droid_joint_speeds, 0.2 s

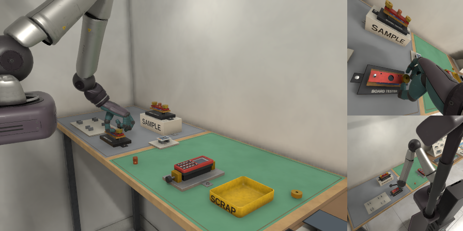R joints -14 51 35 126 68 -55 -29, 384 210 43, -1 0 -100, 98 -21 -1, 19, tips 17 23 107, 17 70 108, 6 44 74, -10 40 66, -21 39 60. Torso joints 777. Base. Camera 114 -811 379, 42 87 -25, 90 -44 -1

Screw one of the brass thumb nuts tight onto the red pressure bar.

[0.64, -0.08, -0.14, 0.22, -2.04, 0.84, -0.55, 0.80, 0.000, 0.000, 0.000, 0.000, 0.000, 0.000, 0.000, 0.000, 0.000, 0.000, 0.000, 0.000, 0.000, 0.000, 0.000, -0.002, 0.000, 0.000, 0.00]
